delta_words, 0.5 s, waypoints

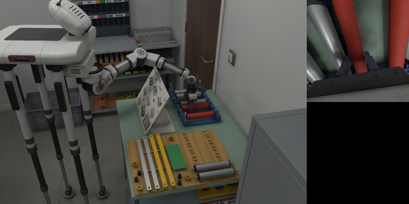R 230 1123 1682, -1 100 0, 19 0 -98, 43. Base. Camera 1169, -1 54 84, 100 2 0

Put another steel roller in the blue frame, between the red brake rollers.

R right 2 up 49 near 58 cw 20 tipleft 1 open 5 B500500500
